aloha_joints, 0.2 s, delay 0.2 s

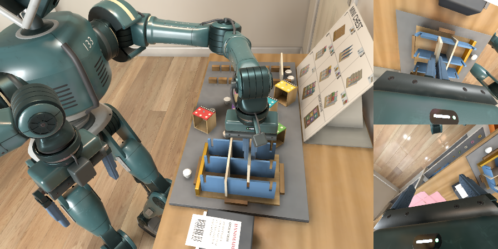R joints 111 52 -89 118 -70 99 -112, 373 -195 257, 0 0 -100, 0 100 0, 110. L joints 83 27 -76 80 -98 99 -14, 535 133 150, 1 -1 -100, -91 -42 0, 5. Torso joints 362. Base. Camera 749 -303 706, -50 54 -68, 79 60 -11
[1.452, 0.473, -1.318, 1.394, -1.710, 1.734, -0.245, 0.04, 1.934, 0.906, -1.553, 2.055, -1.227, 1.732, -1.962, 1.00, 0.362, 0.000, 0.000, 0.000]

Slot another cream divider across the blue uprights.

[1.440, 0.478, -1.323, 1.399, -1.718, 1.722, -0.236, 0.00, 1.935, 0.906, -1.553, 2.056, -1.227, 1.732, -1.962, 1.00, 0.362, 0.000, 0.000, 0.000]
